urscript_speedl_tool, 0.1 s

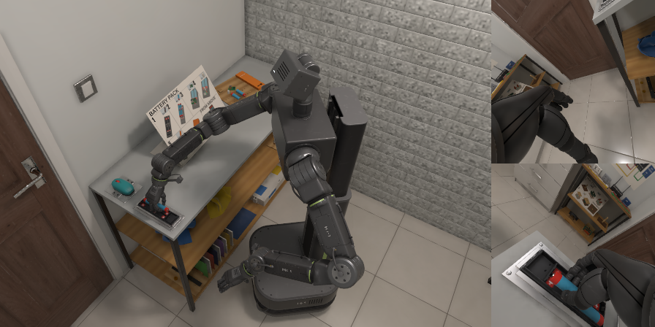R -362 1311 964, 8 99 12, -55 14 -82, 13, tips 13 26 104, 20 52 105, 5 53 105, -9 36 47, -18 35 43. L -60 1384 663, 0 100 0, 99 0 12, 81, tips 13 10 103, 18 -89 104, 3 -89 105, -11 -90 102, -24 -88 86. Base. Camera 2116, -1 74 67, 100 1 0

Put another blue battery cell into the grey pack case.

speedl(in_tool([-0.003, 0.006, 0.023, 0.00, 0.01, 0.04]), a=5) # right
rq_move(254) # right
set_thumb([0.000, 0.000, 0.000]) # right
set_index([0.000, 0.000, 0.000]) # right
set_middle([0.000, 0.000, 0.000]) # right
set_ring([0.000, 0.000, 0.000]) # right
set_little([0.000, 0.000, 0.000]) # right
speedl(in_tool([0.000, 0.000, 0.000, 0.00, 0.00, 0.00]), a=5) # left
rq_move(0) # left
set_thumb([0.000, 0.000, 0.000]) # left
set_index([0.000, 0.000, 0.000]) # left
set_middle([0.000, 0.000, 0.000]) # left
set_ring([0.000, 0.000, 0.000]) # left
set_little([0.000, 0.000, 0.000]) # left
set_base([0.000, 0.000, 0.00])
